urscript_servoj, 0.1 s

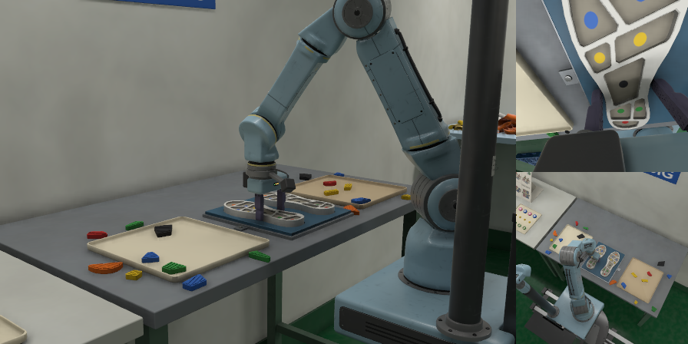R joints -42 21 -23 126 4 41 -3, 420 149 31, 0 0 -100, 0 -100 0, 66. Torso joints 388. Base. Camera -365 1087 382, 63 -75 -20, -76 -65 0
servoj([-0.7262, 0.3713, -0.4039, 2.1942, 0.0686, 0.7127, -0.0468])
rq_move(22)
set_torso([0.388])
set_base([0.000, 0.000, 0.0000])

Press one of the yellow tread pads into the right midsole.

servoj([-0.7268, 0.3709, -0.4042, 2.1941, 0.0689, 0.7119, -0.0458])
